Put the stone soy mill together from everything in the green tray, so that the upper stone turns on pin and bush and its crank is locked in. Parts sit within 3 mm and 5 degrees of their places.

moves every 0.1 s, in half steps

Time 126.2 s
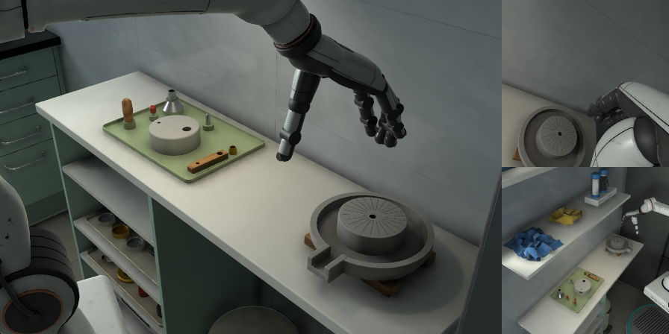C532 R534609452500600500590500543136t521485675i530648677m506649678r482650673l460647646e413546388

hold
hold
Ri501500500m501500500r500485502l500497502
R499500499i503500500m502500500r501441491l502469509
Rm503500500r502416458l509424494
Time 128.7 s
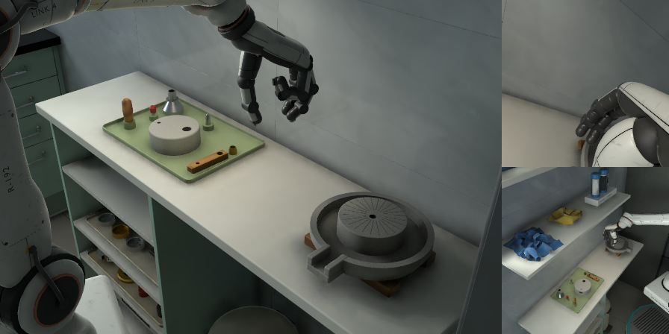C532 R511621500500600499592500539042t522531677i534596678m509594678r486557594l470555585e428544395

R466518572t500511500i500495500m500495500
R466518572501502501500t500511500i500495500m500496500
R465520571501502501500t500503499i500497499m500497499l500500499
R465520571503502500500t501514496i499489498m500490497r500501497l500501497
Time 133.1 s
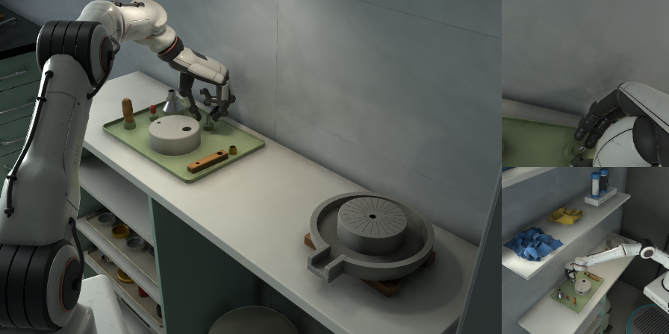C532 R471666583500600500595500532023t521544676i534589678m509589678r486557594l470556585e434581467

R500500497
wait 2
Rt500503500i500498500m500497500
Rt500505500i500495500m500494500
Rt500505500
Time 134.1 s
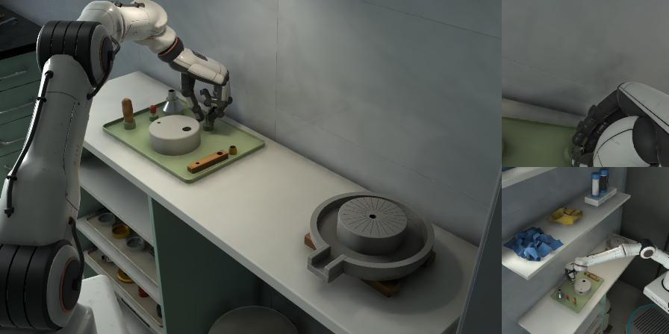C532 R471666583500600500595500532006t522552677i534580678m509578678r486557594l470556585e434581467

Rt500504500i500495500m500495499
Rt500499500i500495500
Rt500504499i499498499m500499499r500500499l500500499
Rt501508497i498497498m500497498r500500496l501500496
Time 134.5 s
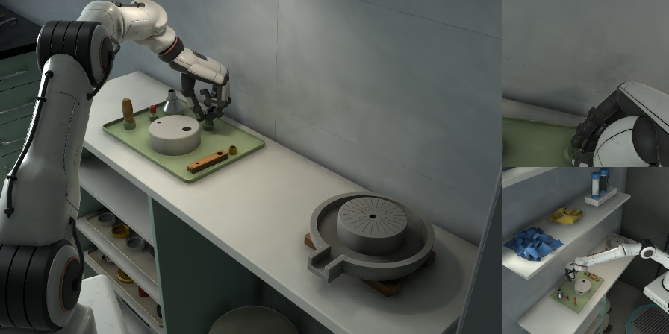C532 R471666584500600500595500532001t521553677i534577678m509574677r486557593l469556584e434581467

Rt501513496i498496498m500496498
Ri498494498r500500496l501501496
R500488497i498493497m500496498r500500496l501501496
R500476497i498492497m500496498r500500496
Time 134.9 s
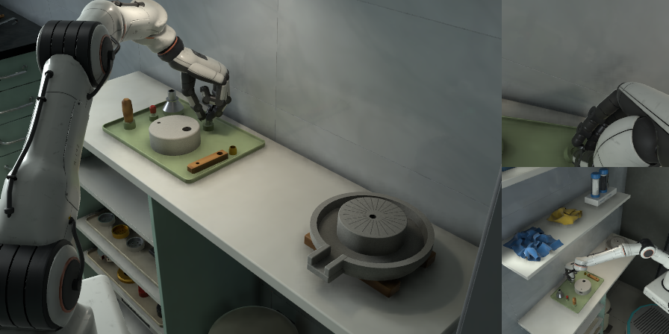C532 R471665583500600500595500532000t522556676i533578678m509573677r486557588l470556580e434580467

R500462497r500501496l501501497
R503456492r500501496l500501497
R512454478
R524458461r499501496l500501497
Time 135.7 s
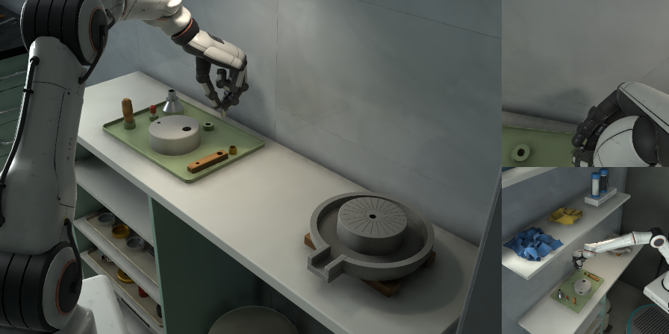C532 R482649567500600500595500531000t522556676i533578678m509573677r486559580l469559573e437565451

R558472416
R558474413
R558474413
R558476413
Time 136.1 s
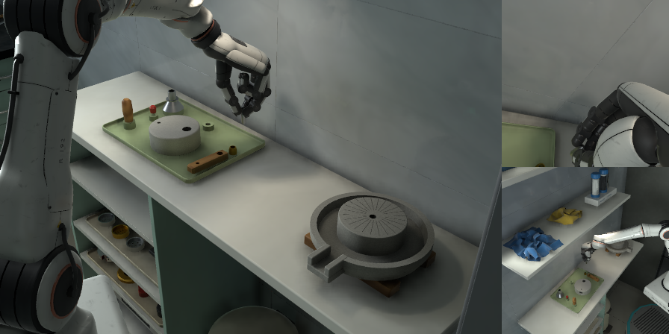C532 R497643547500600501595500531000t522555676i533578678m509573677r486560579l469559572e439555436

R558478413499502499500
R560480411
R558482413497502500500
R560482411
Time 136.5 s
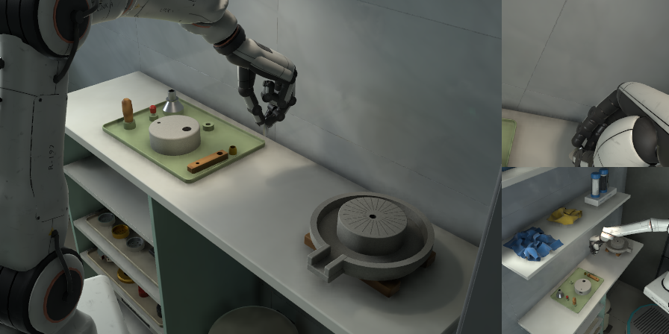C532 R510639528500600500595500530000t522558675i533574677m509571676r486560579l469559572e439549422

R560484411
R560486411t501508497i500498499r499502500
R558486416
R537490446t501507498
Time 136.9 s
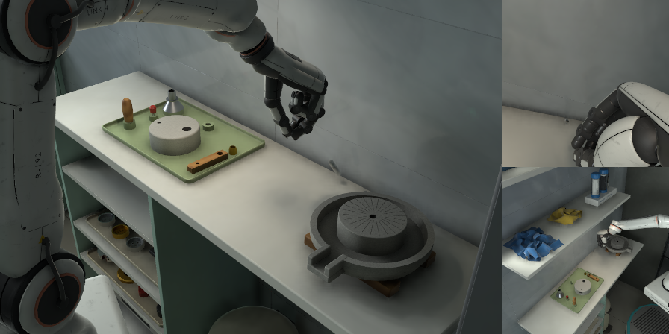C532 R522637510500600500595500530000t522559675i533574676m509572676r485561580l469559572e438547412

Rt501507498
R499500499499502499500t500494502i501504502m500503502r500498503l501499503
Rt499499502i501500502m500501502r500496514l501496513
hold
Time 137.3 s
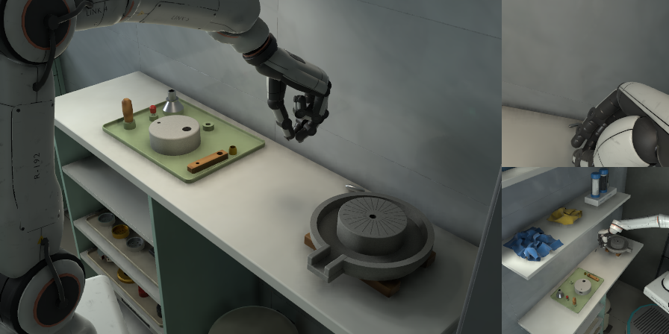C532 R523637509500600500596500529000t521556677i534576679m509573678r486558588l469556580e438546411

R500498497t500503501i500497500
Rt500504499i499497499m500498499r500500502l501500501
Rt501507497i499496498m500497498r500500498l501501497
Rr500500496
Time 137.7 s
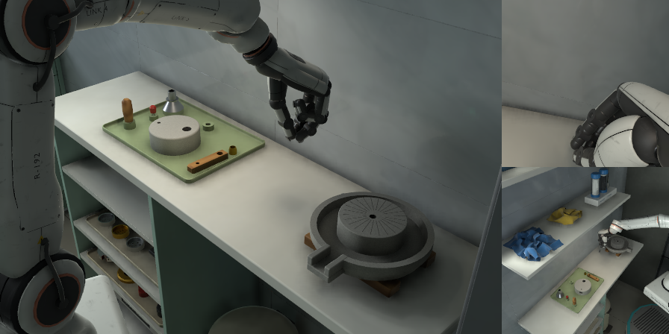C532 R523637509500600500596500529000t521559676i533573678m509573678r486557592l470556583e438546411

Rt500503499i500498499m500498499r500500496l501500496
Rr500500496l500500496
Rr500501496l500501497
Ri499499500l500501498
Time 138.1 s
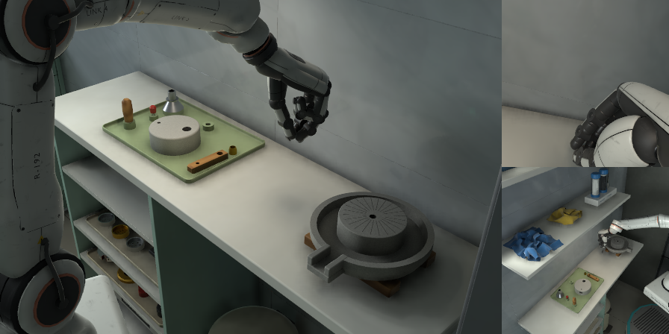C532 R523637509500600500596500529000t521558676i534572677m509573678r486558587l470556579e438546411

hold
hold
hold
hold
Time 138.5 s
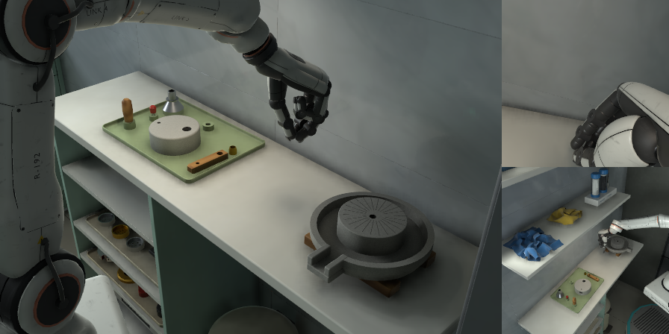C532 R523637509500600500596500529000t521558676i533573678m509573678r486558586l469557578e438546411

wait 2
Ri500499500
Rt500492502i502514504m499495495
Rt500473505i501532506m498483474r500500501l501500501
Rt498453504i495555503m498482448r500500503l501500502
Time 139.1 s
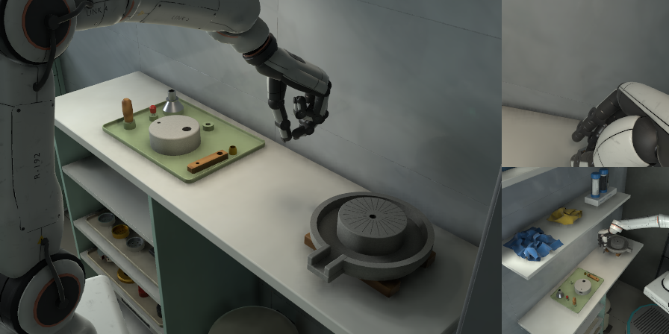C532 R523637509500600500596500529015t521542680i535596683m507559660r486558587l470557579e438546411

Rt501447500i489557496m500493443r500501505l501498504
Rt501454494i491534495m502506458l501498504
Rt501471494i492522494r500500503l500499504
Rt500485496m501504493r500499502
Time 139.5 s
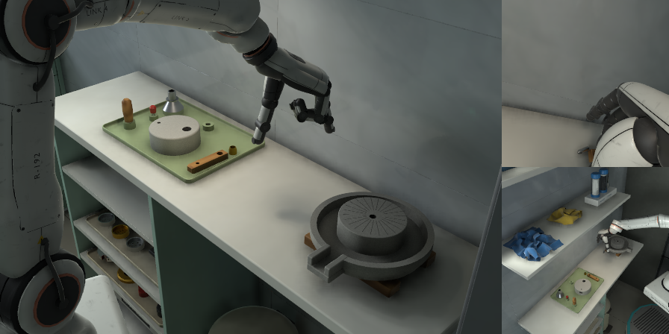C532 R523637509500600500596500529093t522488676i523645678m509561607r486558592l470555583e438546411

hold
Rr500499502
hold
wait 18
R503504492500498500500t500509502i500490502
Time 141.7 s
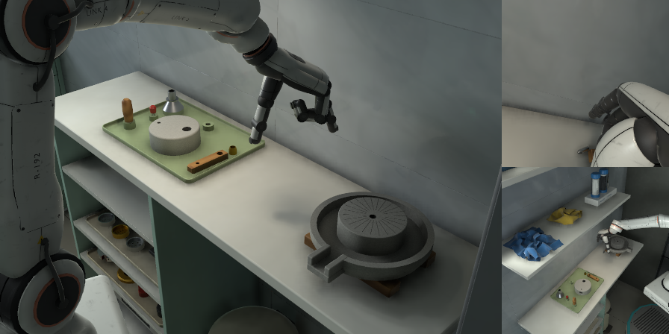C532 R523637509500600500596500530099t522484675i522648676m509562606r486557594l470555584e438546411

R509512486499496499500t500515502i500484502
R518524478492492494500t500516501i500484501
R525532474485486490500t500511500i500488500
R529540473481482488500t500509500i500489500
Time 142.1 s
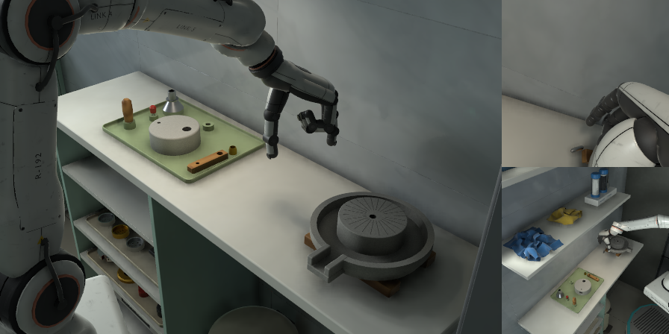C532 R528643504505600492593498537071t522503677i522628678m509562606r486557594l470555584e439547411

R532546470476478486500t499511500i499488500
R533548471475478485500t500511500i500488500
R532548473476478484500t500510499i500488495
R532552478476478484500t500509499i500488487
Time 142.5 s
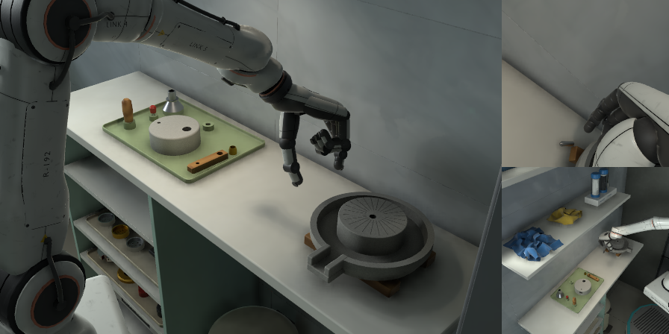C532 R535652499517596477586497551052t522514677i522614677m509562606r486557594l470555584e443548415

R533552483476478484500t500508496i502488480
R534554487476478484500t500509489i502490484
R534552493478478485500t501510482i502490492
R534550501482482487500t500506486i501490498
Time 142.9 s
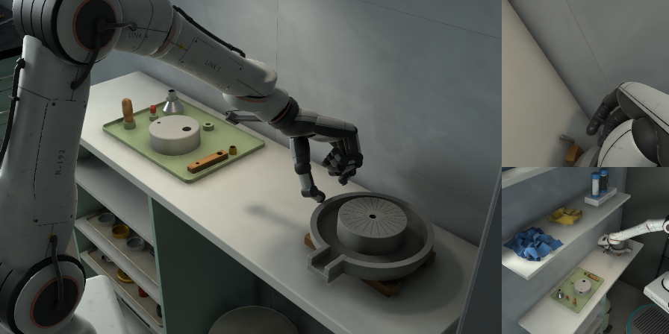C532 R544665495533587463575500566029t523529662i524597657m509562606r486557594l470555584e448551422

R531544510488486490500t501505489i501494500
R522532512495492494500t501508495i500495500
R512518510t502511497i500497500
R505506506t501510499
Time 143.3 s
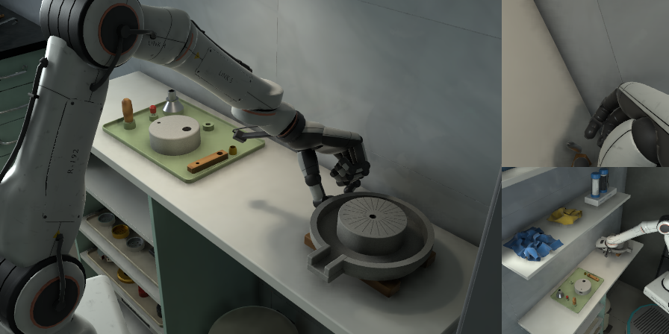C532 R549672498537584461572500570016t524538655i524591657m509562606r486557594l470555584e453555429

hold
Rt500502500
hold
Rt500501500
Rt501501499i501496499m500500499r500500499
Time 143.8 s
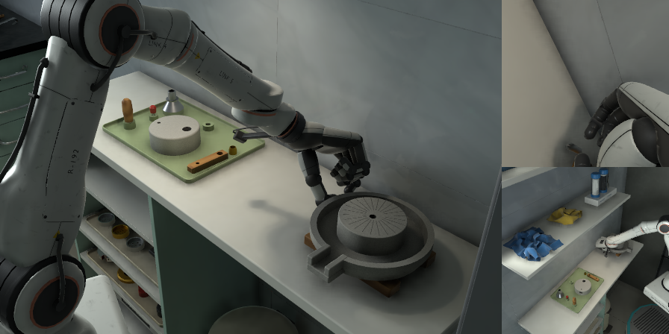C532 R549672498538584462571500570012t524542655i524590657m509562606r486557594l470555584e453555429

Rt500501500i500500499m500501500r499500500
Rr499500500
Ri500502500m500500501r500500501
Rr501500500
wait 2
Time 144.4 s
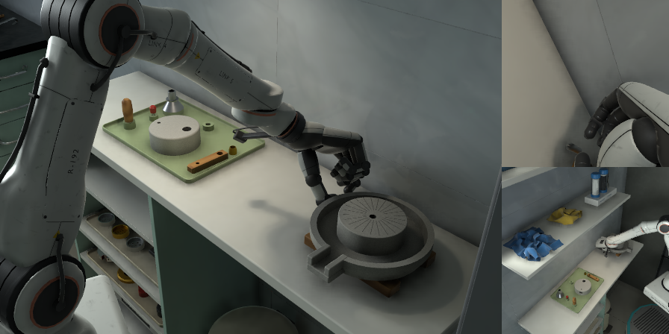C532 R549672498538584462571500570011t524543655i525590656m509562606r486557594l470555584e453555429

R500500497499500499500
R502504496
R502506496
R500506494
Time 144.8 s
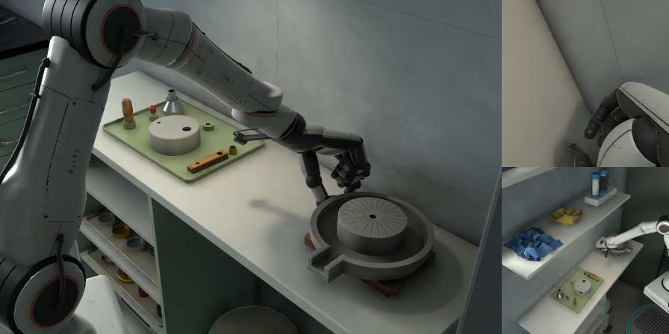C532 R549673498538584461572500570011t524543655i525590656m509562606r486557594l470555584e454555429

R500506494
R502506496
R500506497
R500508497
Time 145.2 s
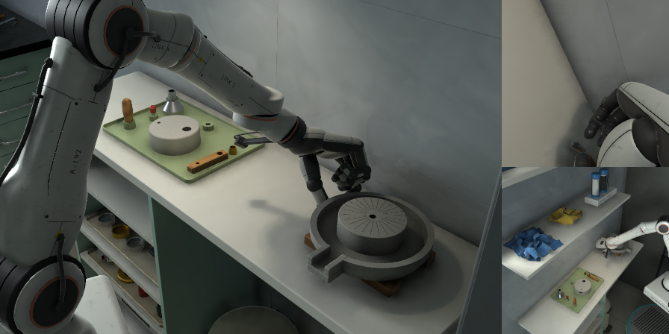C532 R550674498538584461572500570011t524543655i525590656m509562606r486557594l470555584e454556430

R500508497499500499500
R500508497
R499508499500500500500
R497510497
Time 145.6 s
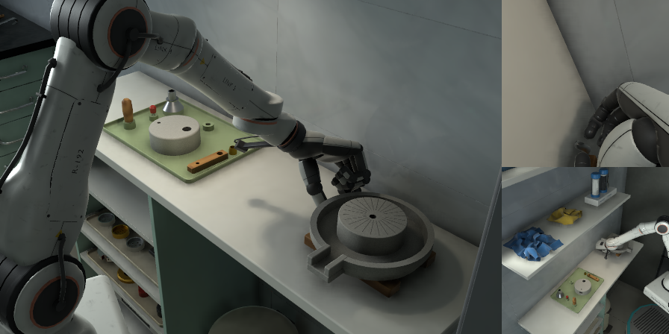C532 R550677498538583460572500570011t524543655i525590656m509562606r486557594l470555584e455557431

R499510499
R499498499
Rt501500500i499500501
R499498496
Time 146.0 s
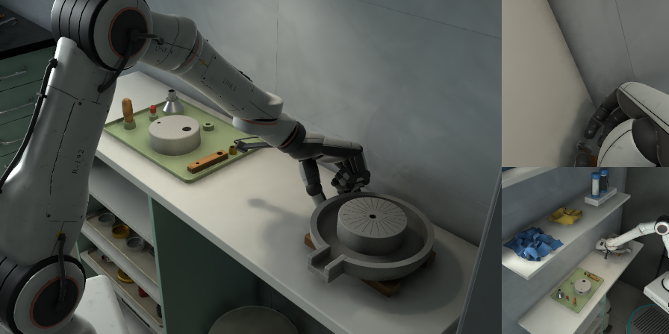C532 R550677498538583460572500570011t524543655i525590656m509562606r486557594l470555584e455557431

hold
hold
R500498497
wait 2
Rt500503500i500497500
Rt500505500i501495500
hold
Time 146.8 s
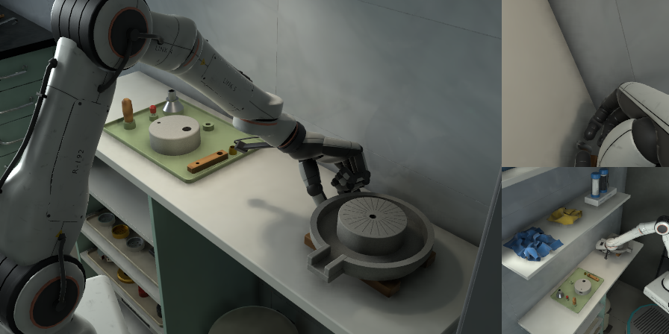C532 R550677498538583460572500570006t524547655i525587657m509562606r486557594l470555584e455557431

Rt500503500i501495500
Rt500502500i500495500
Rt500502500i500495500
Rt500503500i500495500
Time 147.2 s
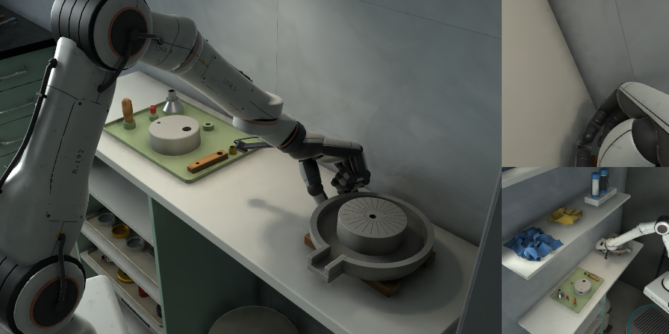C532 R550677498538583460572500570001t524549655i526582657m509561606r486557594l470555584e455557431

Rt500504500i501495500
Rt500499500i500499500
R499502496t501502498i501497498m500500498r500500499l500500499
R497500497i501496497m500500496r500500496l500501497
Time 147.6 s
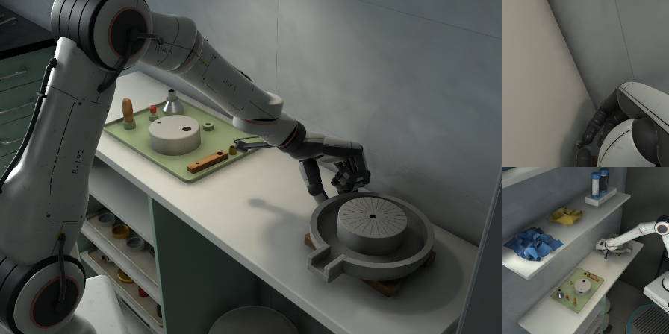C532 R550677498538583461572500570000t524550654i526581657m509562605r486557593l470555584e455557431

R493492501t501504498i501495498m500499495l501501496
R489482505m500500495r500500496l501501496
R480478513m500500496r499501496
R468478524500502500500t500503499i500498499m500500496r499501496l500501497
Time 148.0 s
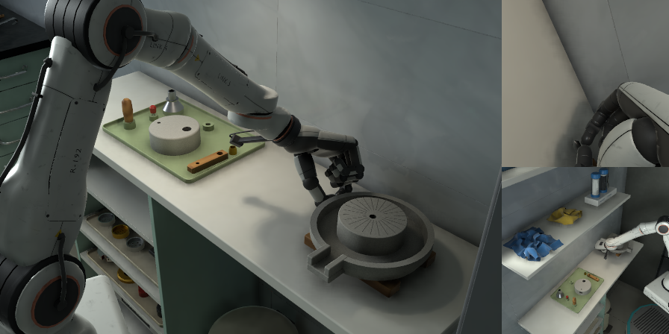C532 R547674499538583461572500570000t525553653i527577655m509561599r486557588l470557580e454556431

R451480535500504500500i500498500m500500496r500501496l500501497
R436484546500506500500t500503500i500497500m500500496r500501496l501501497
R442490541500506500500t500502502i500498502m499500509r500499508l501498507
R470496517
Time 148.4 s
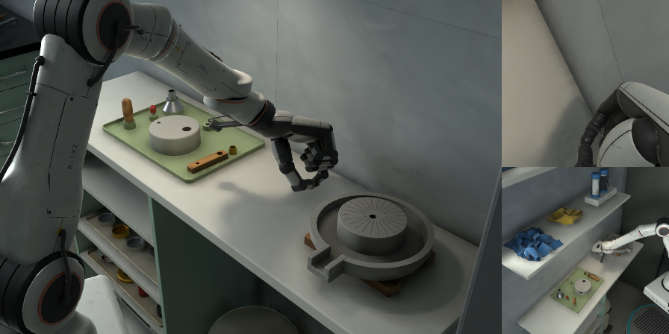C532 R535671508537583459574500567000t525556653i527575656m509561597r486558586l470557578e449556434

R494500500t499503501
Rt499500500l500500502
Rt500503499i500496498m500501499r500500499l500500499
Rt500502499m500500497r500500497l501500497
R504496493t500500499i500500499
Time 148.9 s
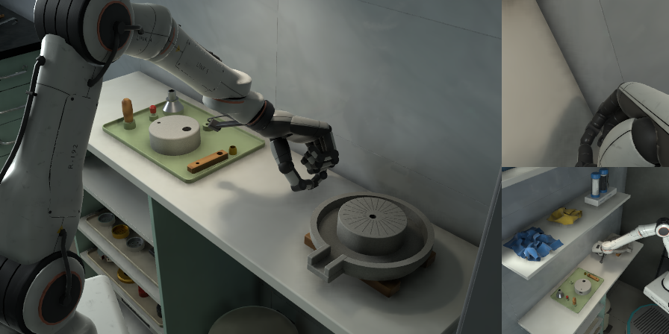C532 R535672509537583459574500567000t524557655i526574657m509561603r486557593l470555583e449556434

R513492488503500503500t500493501i499508500m500500501r500500499l501500500
R528492477508500506500t500488501i498515500m500501503r500500502l500500502
R542496466511500509500t500488500i499514500r500500503
R549502462514500512500l500500502
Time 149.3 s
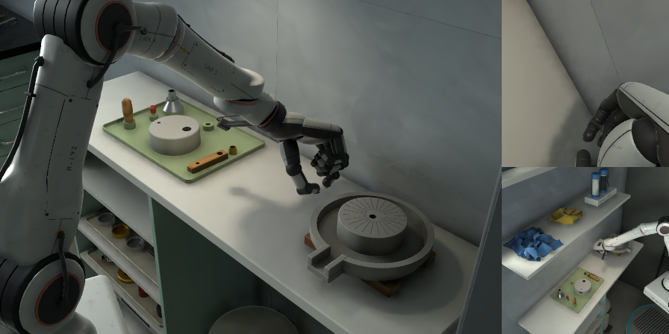C532 R540671505534587463574500567007t524546655i525587657m509562605r486557593l470555584e451555431

R549504462514500512500i499503500
R536506471510500507500
R522508482507500504500
R507506490
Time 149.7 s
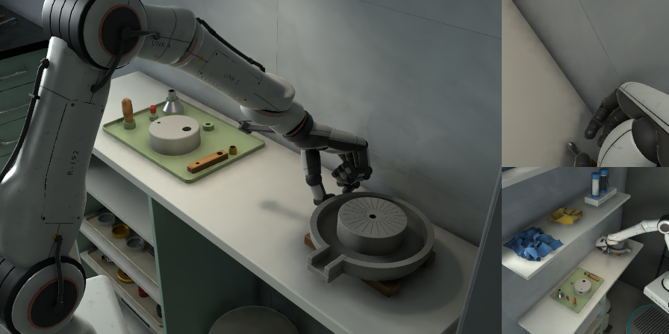C532 R548673500528591469574500567012t524543654i525590657m509562605r486557594l470555585e455555427

hold
hold
hold
R500498497
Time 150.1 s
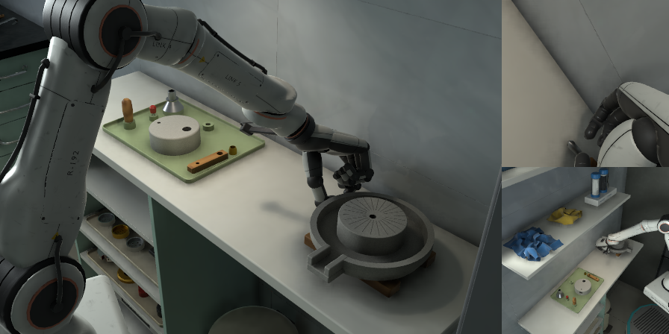C532 R548674499527591470574500567012t524543654i525590657m509562605r486557594l470555585e455555427

R500500497500498500500
R502504496500496500500
R500506494
R500506494500498500500
